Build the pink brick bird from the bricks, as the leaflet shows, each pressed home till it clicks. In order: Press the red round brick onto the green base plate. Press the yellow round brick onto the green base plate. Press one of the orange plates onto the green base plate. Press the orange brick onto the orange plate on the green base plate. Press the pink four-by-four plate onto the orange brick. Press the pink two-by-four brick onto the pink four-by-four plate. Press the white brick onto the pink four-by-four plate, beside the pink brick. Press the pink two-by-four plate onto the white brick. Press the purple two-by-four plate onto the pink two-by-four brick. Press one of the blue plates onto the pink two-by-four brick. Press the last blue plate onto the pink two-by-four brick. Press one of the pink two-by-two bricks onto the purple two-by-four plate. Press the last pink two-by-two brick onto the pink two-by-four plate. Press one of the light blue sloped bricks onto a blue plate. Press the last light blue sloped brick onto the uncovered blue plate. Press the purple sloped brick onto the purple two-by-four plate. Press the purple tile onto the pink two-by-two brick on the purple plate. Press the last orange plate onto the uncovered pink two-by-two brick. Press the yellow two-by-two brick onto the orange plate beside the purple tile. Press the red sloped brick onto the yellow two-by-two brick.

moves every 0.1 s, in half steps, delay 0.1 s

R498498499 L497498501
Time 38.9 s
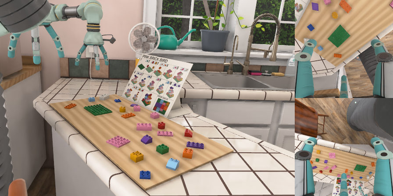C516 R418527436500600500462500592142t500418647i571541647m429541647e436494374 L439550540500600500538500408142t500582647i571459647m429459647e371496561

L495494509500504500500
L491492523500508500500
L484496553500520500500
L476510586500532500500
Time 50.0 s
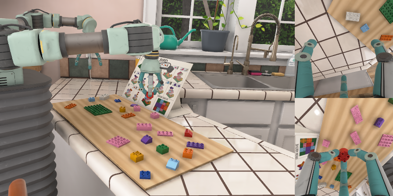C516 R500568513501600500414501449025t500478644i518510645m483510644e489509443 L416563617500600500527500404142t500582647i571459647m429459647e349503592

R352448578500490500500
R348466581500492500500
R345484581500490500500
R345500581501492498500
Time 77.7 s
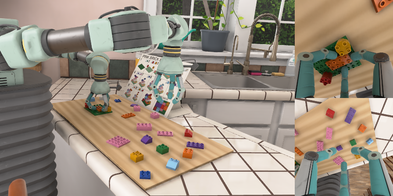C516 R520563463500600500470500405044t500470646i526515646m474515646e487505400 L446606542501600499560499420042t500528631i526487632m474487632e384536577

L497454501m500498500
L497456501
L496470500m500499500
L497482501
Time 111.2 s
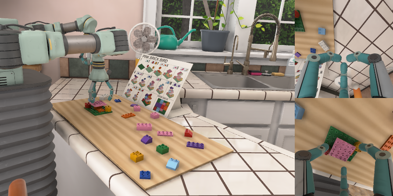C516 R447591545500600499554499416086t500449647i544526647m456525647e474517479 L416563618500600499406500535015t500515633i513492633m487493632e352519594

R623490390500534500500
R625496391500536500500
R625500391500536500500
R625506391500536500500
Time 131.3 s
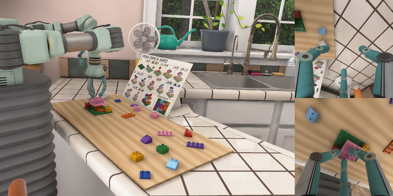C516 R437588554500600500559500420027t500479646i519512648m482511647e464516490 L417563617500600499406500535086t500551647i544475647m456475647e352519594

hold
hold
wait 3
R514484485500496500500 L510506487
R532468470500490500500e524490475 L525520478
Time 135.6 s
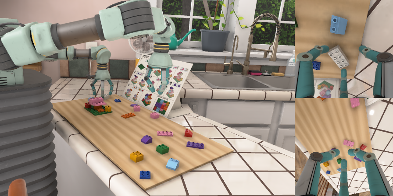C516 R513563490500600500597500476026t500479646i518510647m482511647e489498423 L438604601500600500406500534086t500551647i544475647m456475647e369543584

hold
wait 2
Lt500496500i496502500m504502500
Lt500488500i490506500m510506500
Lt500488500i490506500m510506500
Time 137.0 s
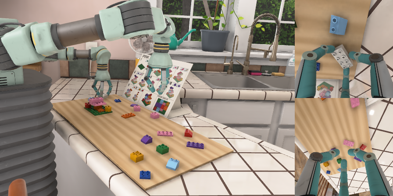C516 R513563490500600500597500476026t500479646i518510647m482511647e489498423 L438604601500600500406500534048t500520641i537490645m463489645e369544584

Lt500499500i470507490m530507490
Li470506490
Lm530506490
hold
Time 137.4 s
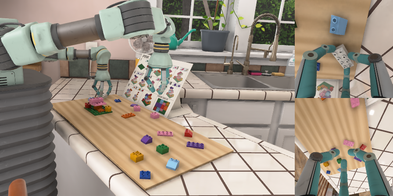C516 R513563490500600500597500476026t500479646i518510647m482511647e489498423 L438604601500600500406500534048t500520641i537490645m463490645e369544584

Li471505491m529505491
hold
Lt500499499
Li472505491
Rt500497501i503502500m498501501 Lm528505491
Rt500483505i515509504m485508505 Lt500499500
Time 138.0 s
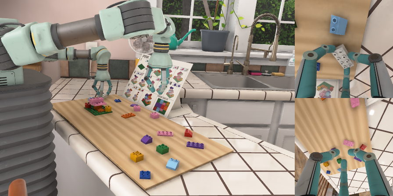C516 R513563490500600500597500476027t500478646i518510647m482511647e489498423 L438604601500600500406500534049t500520641i537490645m463490645e369544584

Rt500464506i534520505m466519505
Rt500449501i544526501m458524501
Rt500457495i539523495m461523495
Rt500474494i524514494
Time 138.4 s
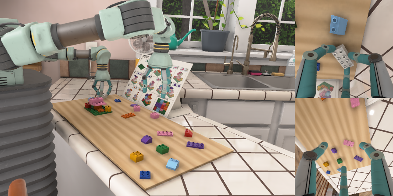C516 R513563490500600500597500476123t500429650i560535651m441534651e489498423 L438604601500600500406500534049t500521641i537490645m463490645e369544584

Rt500489496
hold
hold
Rt500502500i498499500m502499500 L499478495500510500500t500498499m529505491
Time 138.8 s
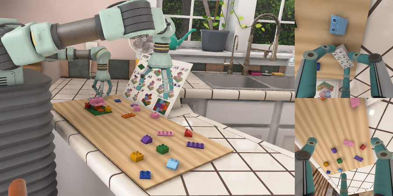C516 R513563490500600500597500476142t500418647i571541647m430541647e489498423 L438604601500600500406500534049t500521641i537490645m463490645e369544584

Rt500515500i491494500m509494500 L498458487500522500500i471505491
Rt500513500i490494500m510494500 L500438472500550500500
Rt500510500i491495500m510494500 L502430459502576501500
Rt500506500i491495500m509495500 L502432447502600501500
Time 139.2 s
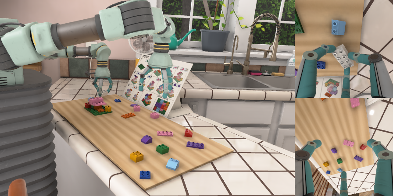C516 R513563490500600500597500476123t500431647i560535647m440535647e489498423 L439597598500600500416500554049t500520641i537490645m463490645e369538586

Ri491495500m510495500 L502440443502610501500
R498496499t500505500i491495500m510495500 L501450440500616500500
Rt500506500i491495500m510495500 L502456438499618502500
Rt500507500i491495500m510494500 L503460437499618502500
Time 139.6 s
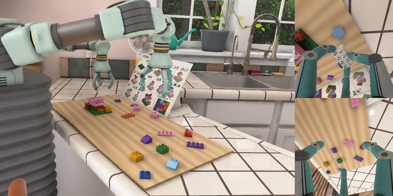C516 R513563490500600500597500476102t500438647i550529647m451529647e489498423 L439588589500600501464499593049t500520641i537490645m463490645e369531587

Rt500508500i491495500m510494500 L505464438499618502500
Rt500508500i491494499m510494497 L505468438499618502500
Rt500508499i490494495m510494492 L502472438499620502500
Rt500508500i490494491m510494489 L502476438499620502500
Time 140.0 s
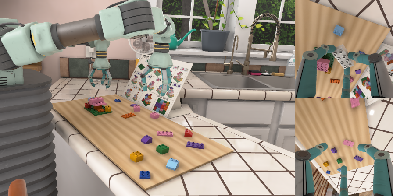C516 R513563490500600500597500476076t500448647i539522646m464521644e489498423 L440583579499600501529499596049t500520641i537490645m463490645e371524587

Rt500509499i489494487 L503476437499620502500m530505491e521478489
Rt500512493i496498494m504498494 L503480437499620502500e522478487
Rt500512490i496498494m503498496 L503482437499620502500
Rt500511487 L502486438499620502500
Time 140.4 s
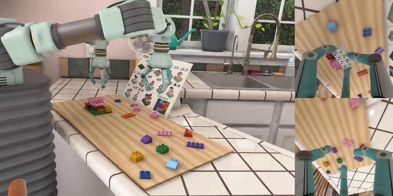C516 R513563490500600500597500476054t500462641i529517635m472517634e489498424 L441580569499600501583500556049t500520641i537490645m463490645e373520585

Rt500509496i494496496m505497497 L502488438499620502500
Rt500498501i500500499m500500499 L503492437499620502500
Rt500499500 L503496437499620502500
Rt500502498i499499500m501499500 L503502437499620502500
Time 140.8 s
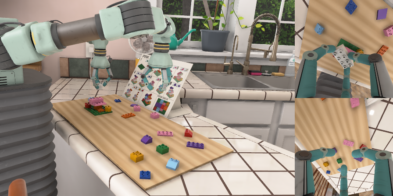C516 R513563490500600500597500476048t500466637i527515632m474515632e489498423 L442579559499600502600501493049t500520641i537490645m463490645e377515583

Rt500506498i492495496m508495496 L502510438499620502500m529504491
Rt500501499i501500501m499500501 L502520443499614502500
Rt500499498i503502501m497502501 L502532447499602502500
L500538462499574502500
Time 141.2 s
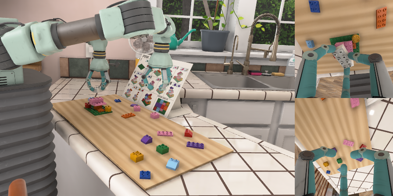C516 R513563490500600500597500476043t500469634i525514632m475514632e489498423 L443582549499600502575502434049t500520641i537490645m463490645e382513579

L498538476499546502500m530504491
L499526490500522500500t500498499
hold
L498502499
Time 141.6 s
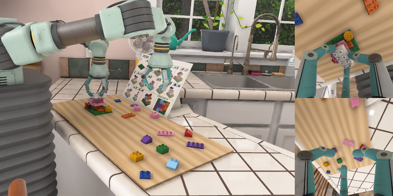C516 R513563490500600500597500476047t500468633i527516632m473516632e489498424 L444587546498600502560503420048t500520641i537490645m463489645e384516578

Li470505490
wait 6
L496510500
L497520498502500501500
L497530498
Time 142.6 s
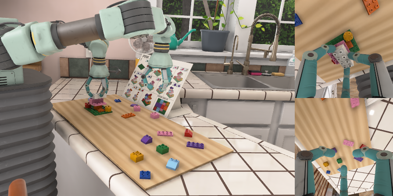C516 R513563490500600500597500476047t500468633i527516632m473516632e489498424 L444588546499600502560503420048t500520641i537490645m463489645e384517578

L498530499e508528495
L497524501i470504490e503530499
L496514502e500520500
L496506502
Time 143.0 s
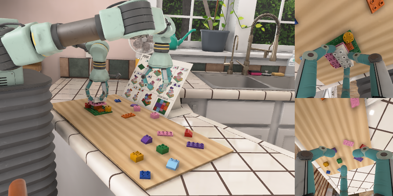C516 R513563490500600500597500476047t500468633i527516632m473516632e489498424 L444593546498600503560504420048t500520641i537490645m463489645e384520578

hold
L496502500
hold
hold
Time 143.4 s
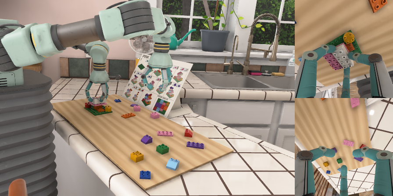C516 R513563490500600500597500476047t500468633i527516632m473516632e489498423 L444594546498600503560504420048t500520641i537490645m463489645e384521578

hold
hold
hold
L497500501
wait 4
Lm531504490
hold
hold
L498508499
L498518499503500499500
L498528499
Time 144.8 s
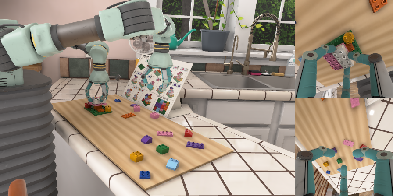C516 R513563490500600500597500476047t500468633i527516632m473516632e489498424 L444594546498600503560504420048t500520641i536490645m463489645e384521578

L497534498t500498499
L496534502t500497499i469504491
L496530502i470506490m530507490
hold
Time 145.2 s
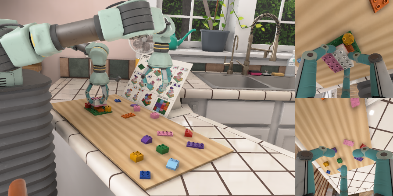C516 R513563490500600500597500476047t500468633i527516632m473516632e489499424 L444596545499600505560505420048t500520641i536490644m464490644e385522577

hold
Li470506491
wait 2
L495524501
L495528501
hold
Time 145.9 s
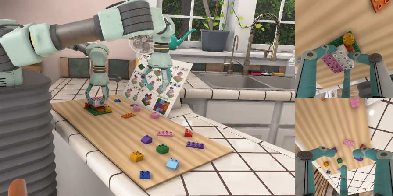C516 R513563490500600500597500476047t500468633i527516632m473516632e489499424 L444596546498600505560505420048t500521641i536491643m463491643e385522577

hold
hold
R502522497500494500500 L495510501t500498499i479508494m521508494
R507550492500488500500 L496500500t500499500i492502499m508501499
